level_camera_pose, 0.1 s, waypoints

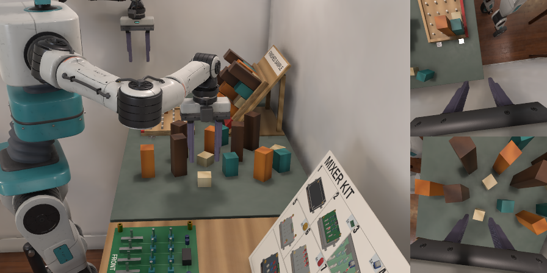R 1 589 1152, -1 100 0, 99 1 13, 58. L -265 508 1867, 0 100 0, -100 0 -7, 58. Camera 675, 0 42 91, 100 -1 0
R500647538499600500599501513058 L434627717500600500400500493058

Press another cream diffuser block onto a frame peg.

R500654538500600500600500506058 L434627717500600500400500495058
